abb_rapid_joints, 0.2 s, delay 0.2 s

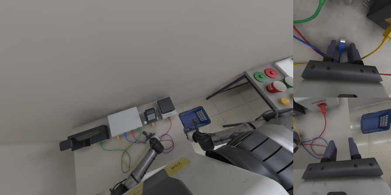R joints -26 67 -63 131 -29 -64 103, 96 -315 161, 42 -7 -91, -16 -99 0, 36. L joints -7 4 -68 82 -32 -71 85, 189 -45 19, 44 6 -90, 15 -99 0, 36. Torso joints 653. Camera 209 -26 926, 32 -17 -93, -47 -88 0
T_ROB_R: MoveAbsJ [-25.7,67.5,-63.2,131.0,-28.8,-63.8,102.6], vmax, fine, tool0;
T_ROB_R: g_MoveTo 35.7;
T_ROB_L: MoveAbsJ [-7.0,4.1,-67.8,81.8,-32.0,-71.3,85.4], vmax, fine, tool0;
T_ROB_L: g_MoveTo 35.6;
Set_torso [652.8];

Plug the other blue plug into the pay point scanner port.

T_ROB_R: MoveAbsJ [-25.8,67.5,-63.2,131.0,-28.9,-63.9,102.7], vmax, fine, tool0;
T_ROB_L: MoveAbsJ [-7.8,4.1,-68.1,81.9,-32.8,-71.3,85.9], vmax, fine, tool0;
T_ROB_L: g_MoveTo 23.5;
